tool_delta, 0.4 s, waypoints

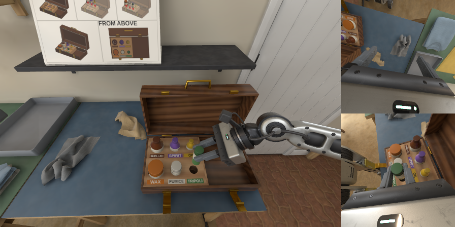R 86 381 205, -76 65 2, 2 0 100, 28. L -385 177 170, 0 100 0, -100 0 -2, 110. Base. Head 0 45. Camera 559, 0 71 71, 100 0 0

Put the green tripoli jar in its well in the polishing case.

R461498536500500500495 L500500500 B500500500 E500499
